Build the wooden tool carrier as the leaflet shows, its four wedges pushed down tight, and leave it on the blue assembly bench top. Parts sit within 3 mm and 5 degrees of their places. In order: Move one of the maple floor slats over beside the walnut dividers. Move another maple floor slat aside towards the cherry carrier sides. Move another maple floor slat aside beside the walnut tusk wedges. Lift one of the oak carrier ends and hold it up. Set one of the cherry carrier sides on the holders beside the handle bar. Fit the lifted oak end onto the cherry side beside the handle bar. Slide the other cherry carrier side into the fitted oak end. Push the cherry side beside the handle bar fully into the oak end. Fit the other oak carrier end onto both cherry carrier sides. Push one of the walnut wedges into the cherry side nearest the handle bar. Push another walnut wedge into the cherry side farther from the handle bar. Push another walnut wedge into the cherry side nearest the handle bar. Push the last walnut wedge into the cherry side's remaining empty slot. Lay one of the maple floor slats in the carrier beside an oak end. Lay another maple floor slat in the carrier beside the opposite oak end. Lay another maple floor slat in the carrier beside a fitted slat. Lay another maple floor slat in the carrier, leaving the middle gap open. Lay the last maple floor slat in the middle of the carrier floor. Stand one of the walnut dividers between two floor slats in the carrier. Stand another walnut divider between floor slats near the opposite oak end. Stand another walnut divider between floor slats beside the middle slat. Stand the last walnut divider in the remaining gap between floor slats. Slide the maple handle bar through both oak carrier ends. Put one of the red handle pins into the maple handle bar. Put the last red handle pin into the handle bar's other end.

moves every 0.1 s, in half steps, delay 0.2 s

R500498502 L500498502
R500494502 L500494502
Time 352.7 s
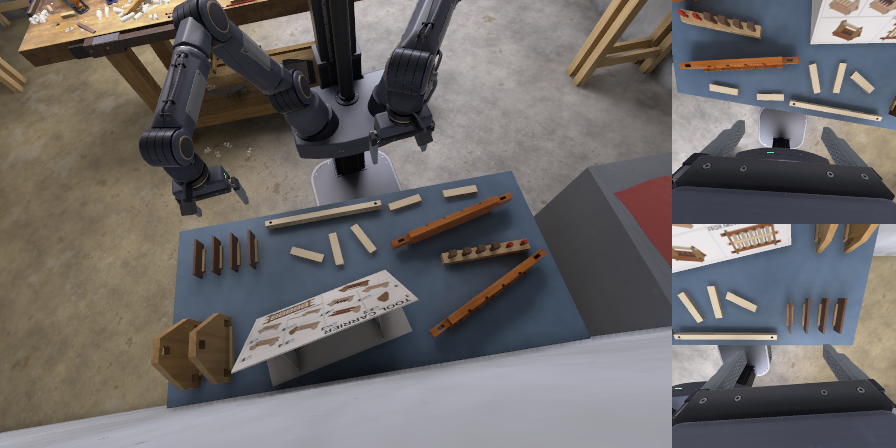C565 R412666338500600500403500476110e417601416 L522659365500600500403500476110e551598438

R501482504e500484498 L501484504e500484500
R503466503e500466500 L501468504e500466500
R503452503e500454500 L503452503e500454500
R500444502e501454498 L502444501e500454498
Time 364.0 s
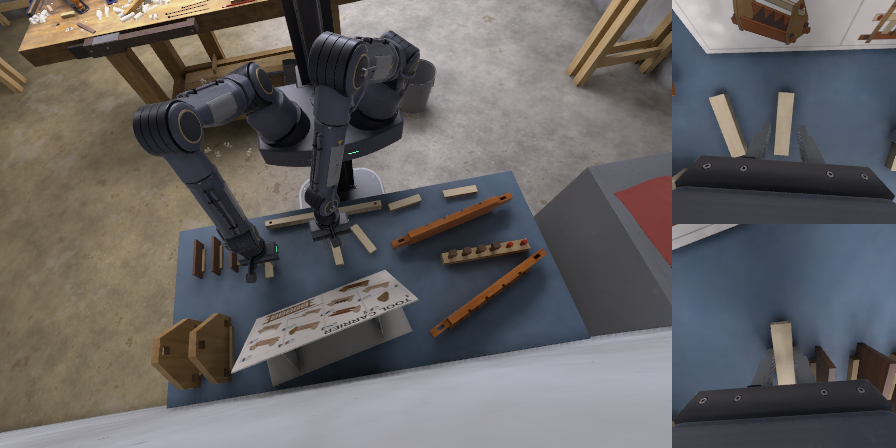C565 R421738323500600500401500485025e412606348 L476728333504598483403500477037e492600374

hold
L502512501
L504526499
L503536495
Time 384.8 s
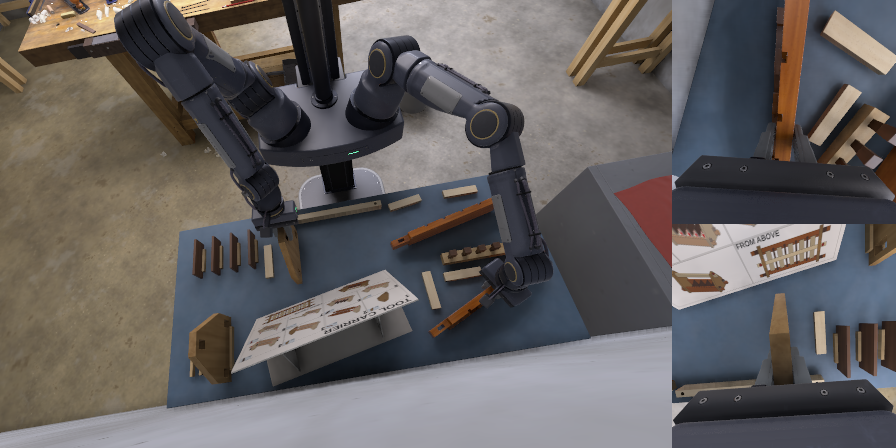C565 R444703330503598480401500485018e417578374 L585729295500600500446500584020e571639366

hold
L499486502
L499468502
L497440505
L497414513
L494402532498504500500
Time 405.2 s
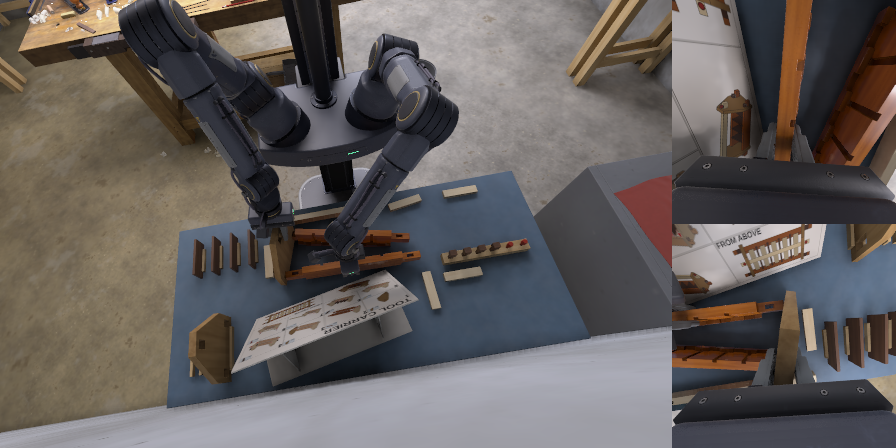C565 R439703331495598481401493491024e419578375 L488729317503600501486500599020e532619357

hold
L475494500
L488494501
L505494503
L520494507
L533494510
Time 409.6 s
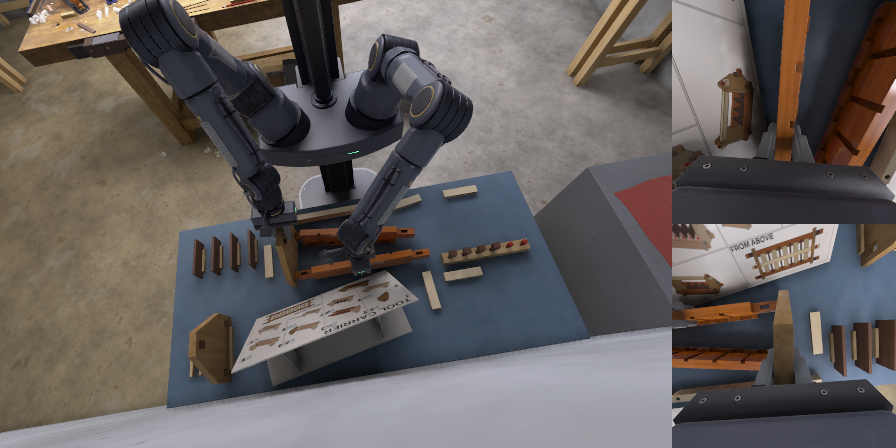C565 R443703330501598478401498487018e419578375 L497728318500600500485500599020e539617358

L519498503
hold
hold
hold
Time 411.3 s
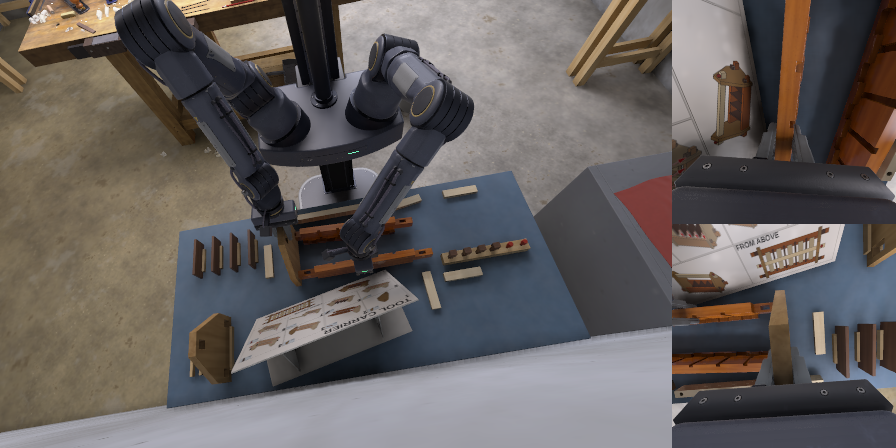C565 R443703331503598479401499485018e418578375 L496729318501600501485500599020e538618358

hold
hold
hold
L483498498
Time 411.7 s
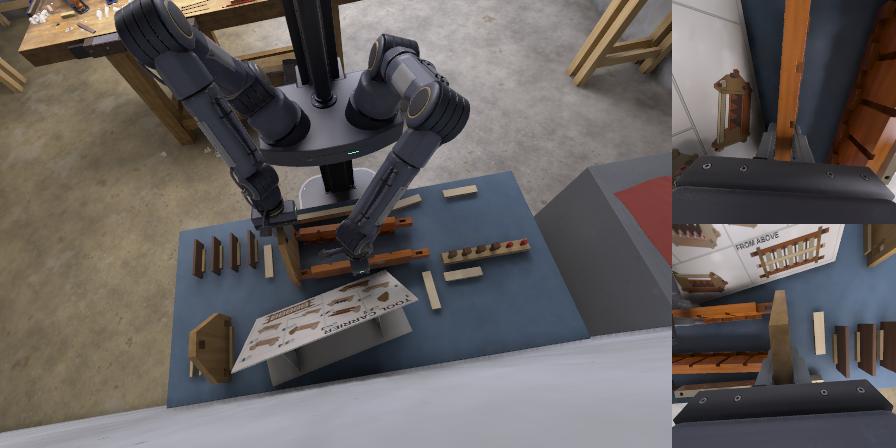C565 R443703331503598479401499485018e418578375 L495729318501600501485500599020e536618358

L466498496e482514492
L453498495e475518490
L460496496
L464496497
L477498498
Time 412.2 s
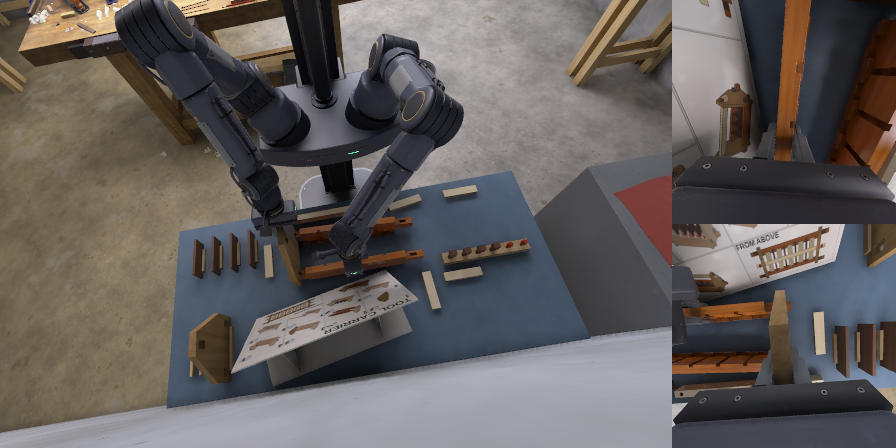C565 R443703331503598479401499485018e417578375 L489729317501600501485500599020e533620356

L487498499
hold
hold
hold
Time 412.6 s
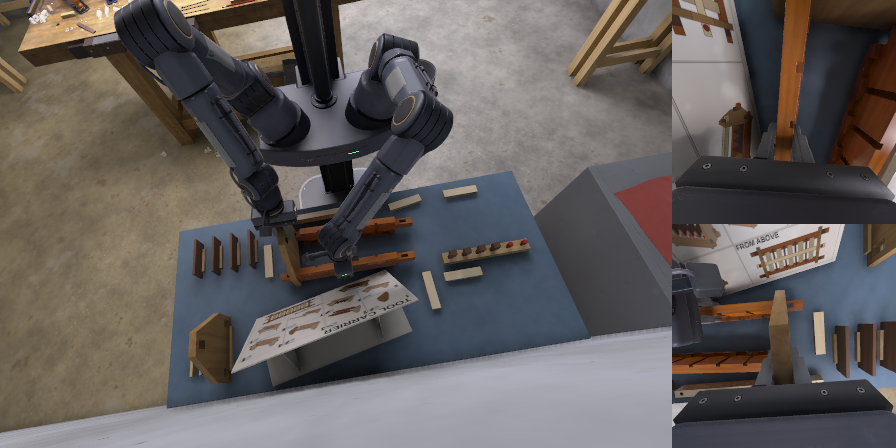C565 R443703331503598479401500485018e417578375 L484729316501600501485500599020e529621356

L499498502500500500518
hold
hold
hold
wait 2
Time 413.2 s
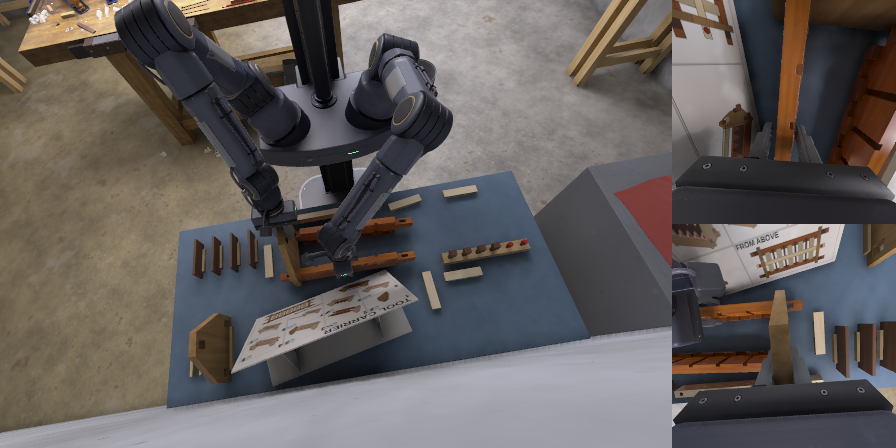C565 R443703331503598479401499485018e418578375 L483729316501600501485499599038e529621356

L502490501
L502472501
L501446504
L501424506
L504418526
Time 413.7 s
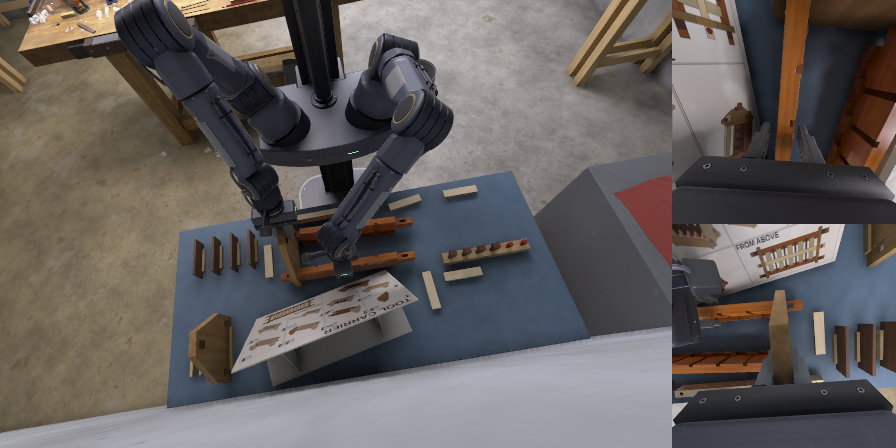C565 R443703331503598479401499485018e418578375 L484725316501600501485499599038e530618357

L508428558500502502500
L509460588500504502500
L509494605500506500500
L507520603500506500500
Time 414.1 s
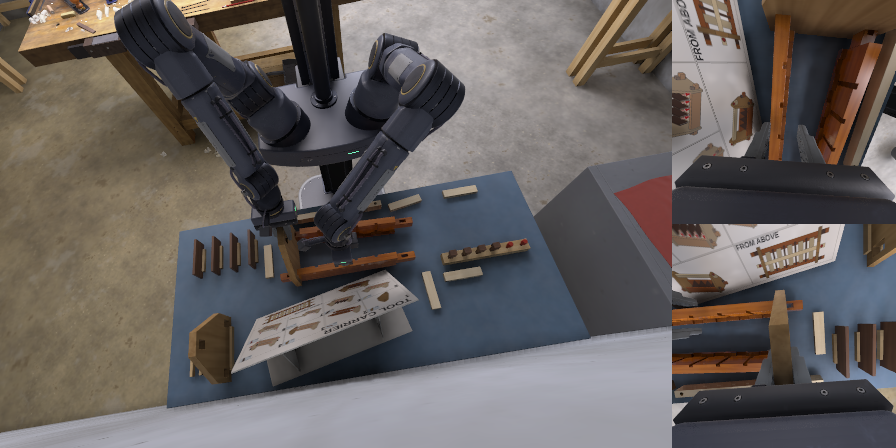C565 R443703331503598479401500485018e418578375 L484712322501600501486500599038e534608362

L504528590e501484512
L502526565500502502500
L500520543
L502512524
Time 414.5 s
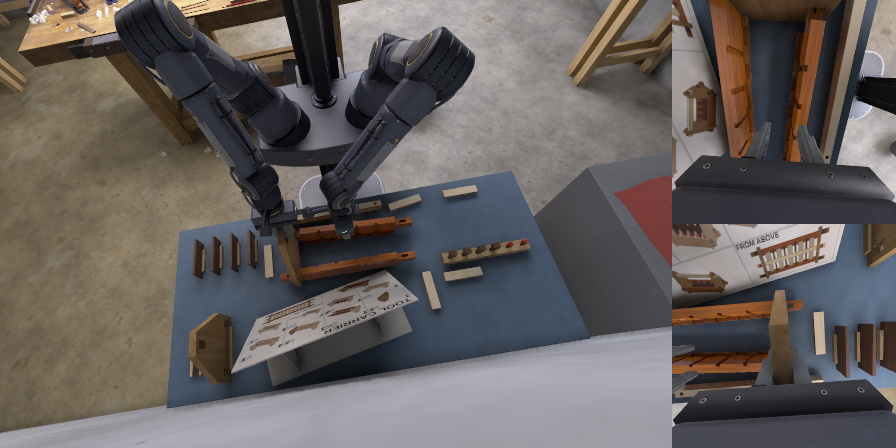C565 R443703331503598479401499485018e417578375 L486714341500600500489500599038e535600367

L501504512
hold
hold
hold
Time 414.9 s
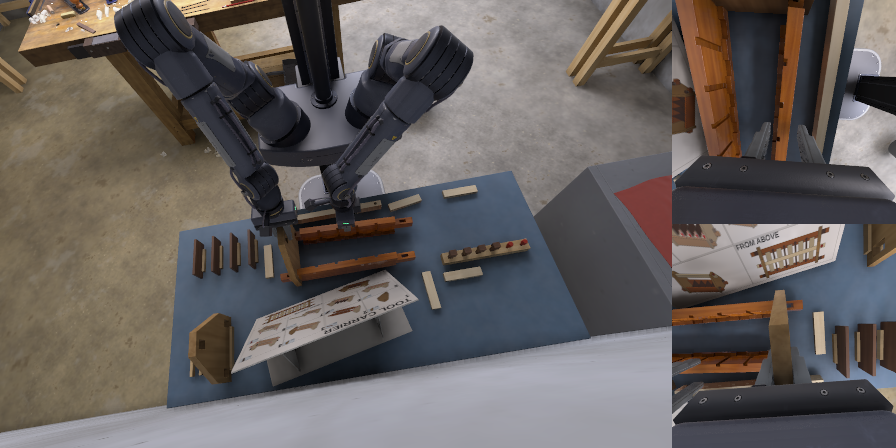C565 R443703331503598479401500485018e417578375 L486717347500600500490500599038e534600368

L500514502500502500500
L500532502
L500546502
L500548500
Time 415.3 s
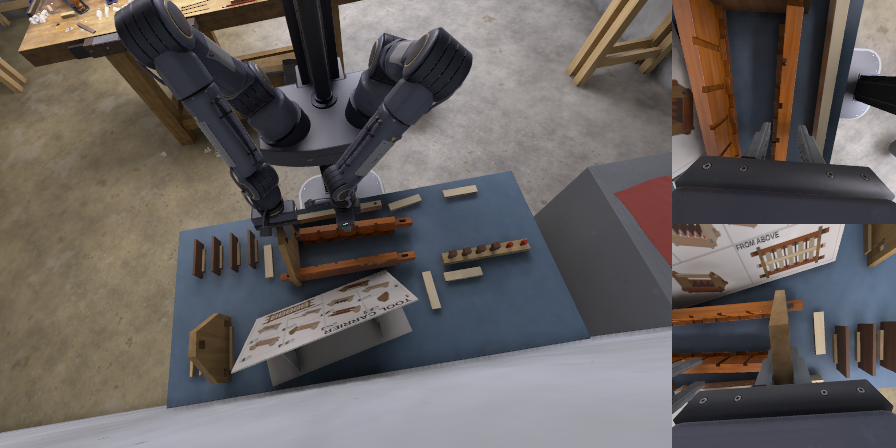C565 R443703331503598479401500485018e417578375 L486719348500600501491499600038e534600367

L500542502
L500530502
L500514502
hold
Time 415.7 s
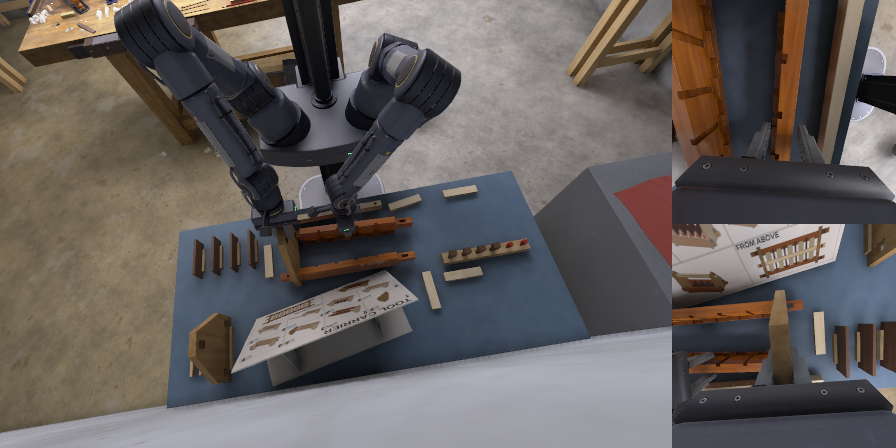C565 R443703331503598479401500485018e417578375 L486728347500600501491499600038e530606363

hold
L500498502500500500462
hold
hold
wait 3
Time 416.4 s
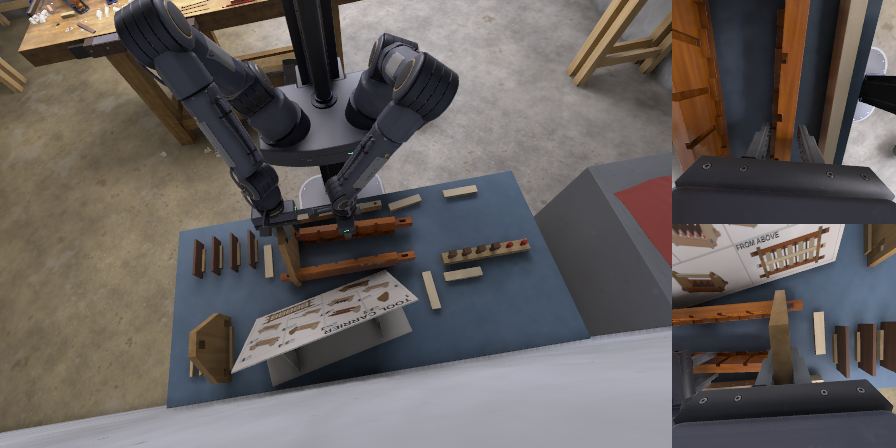C565 R443703331503598479401500485018e417578375 L486729347500600501491499600032e530607362

hold
hold
L496500509500494500500
L490498517500488500500
L481498515
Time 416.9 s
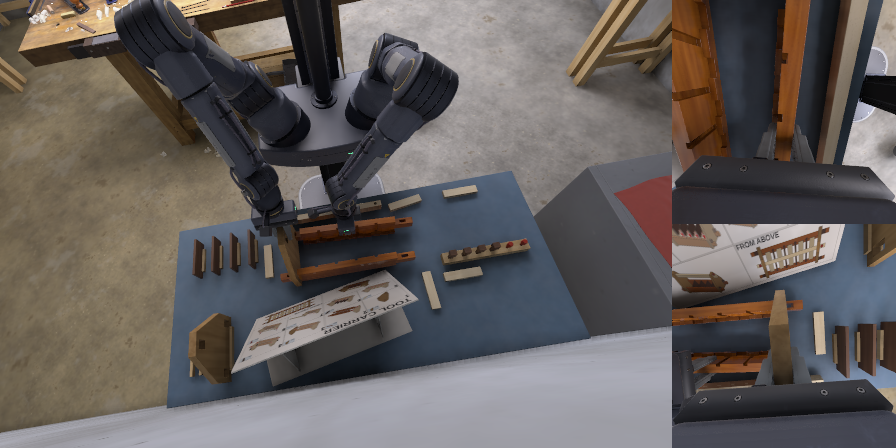C565 R443703331503598479401500485018e417578375 L486729348500600500490500599020e529607362

L477498508
L477498499
L479498499500500500500
hold
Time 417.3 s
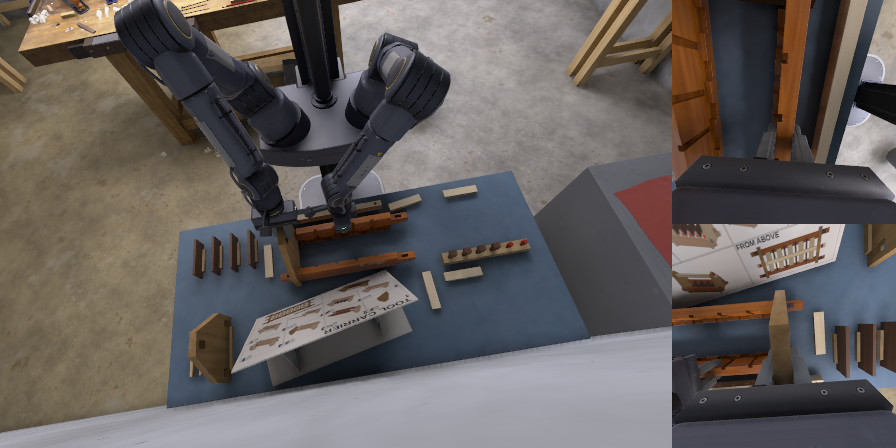C565 R443703331503598479401500485018e417578375 L482729349500600500485500599020e526606362

L496498501
hold
hold
R502502501502500500520 L498498500500500500518
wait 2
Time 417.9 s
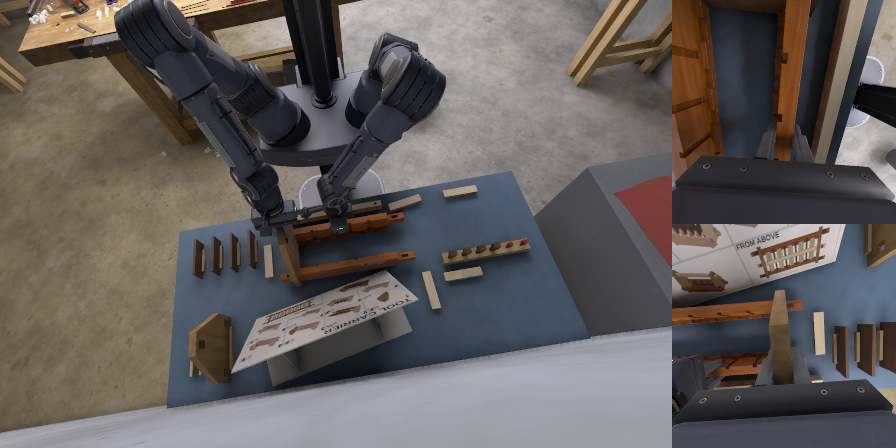C565 R443703331503598479401499485018e417578375 L480729349500600500485500599020e524607362

hold
hold
L503500503
R499486506 L503488503
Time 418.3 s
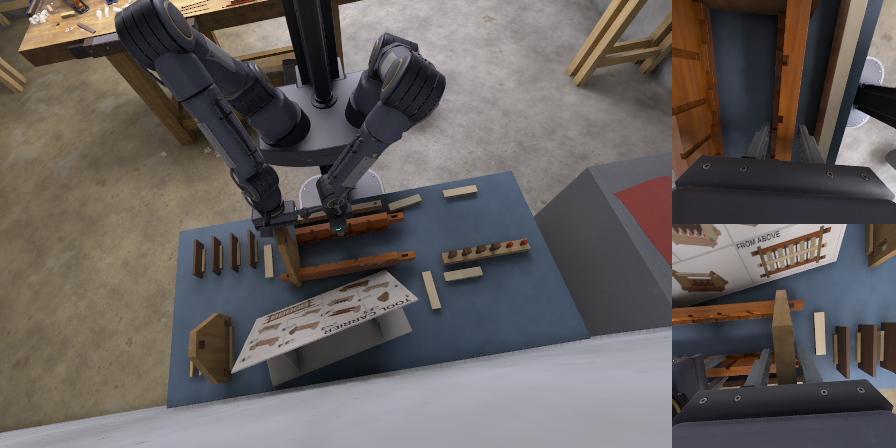C565 R443703330503598479401499484038e417578374 L480729349500600500485500599038e524607362

R498466509 L502466501
R499442513 L507440502500498500500
R498420517 L516418504500496500500
R494408510 L543418508500490500500
